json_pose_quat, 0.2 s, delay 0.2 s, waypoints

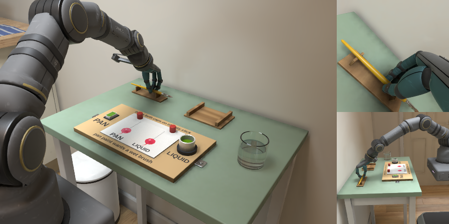R 644 209 829, 0 0 -100, 100 -1 0, 4, tips 13 34 105, 18 50 106, 4 51 105. Base. Camera -77 -404 1248, 71 53 -47, 60 -80 1
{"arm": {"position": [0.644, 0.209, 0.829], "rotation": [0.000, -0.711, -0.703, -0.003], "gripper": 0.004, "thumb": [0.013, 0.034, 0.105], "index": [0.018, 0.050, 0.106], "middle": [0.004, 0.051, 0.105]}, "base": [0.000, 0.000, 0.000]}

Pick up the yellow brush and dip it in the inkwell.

{"arm": {"position": [0.641, 0.198, 0.870], "rotation": [0.027, -0.735, -0.675, -0.054], "gripper": 0.000, "thumb": [0.014, 0.049, 0.099], "index": [0.017, 0.042, 0.103], "middle": [0.004, 0.045, 0.103]}}
